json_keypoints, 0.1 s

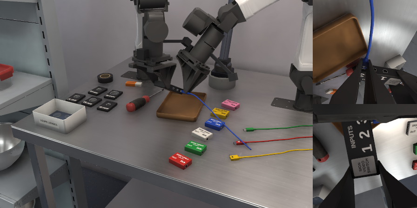R 334 -72 128, 13 2 -99, 23 97 5, 43. L 283 -12 95, 39 -46 -80, 81 -23 53, 10. Camera 1171 386 548, -77 -44 -46, -48 87 -3
{"right": {"points": [318.7, -74.0, 247.1, 326.9, -102.9, 126.7, 341.5, -41.4, 129.6]}, "left": {"points": [235.6, 43.5, 190.2, 294.7, -15.3, 102.6, 270.5, -8.5, 86.8]}}

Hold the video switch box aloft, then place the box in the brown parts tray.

{"right": {"points": [318.7, -73.1, 247.3, 327.3, -98.8, 126.8, 340.9, -41.7, 130.0]}, "left": {"points": [234.9, 42.5, 190.2, 291.7, -16.2, 101.4, 271.4, -10.5, 88.1]}}
